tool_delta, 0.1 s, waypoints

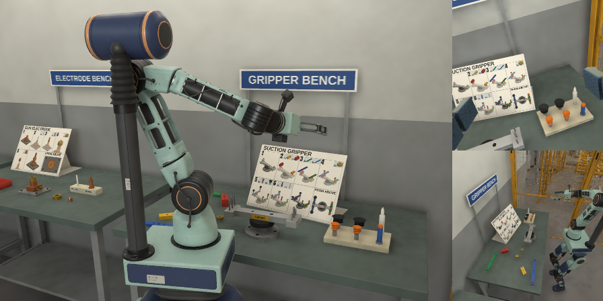R 231 262 1228, 56 31 77, 82 -5 -57, 138. Base. Camera 1581, -1 25 97, 100 3 0

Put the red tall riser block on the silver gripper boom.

R494475520508497498500
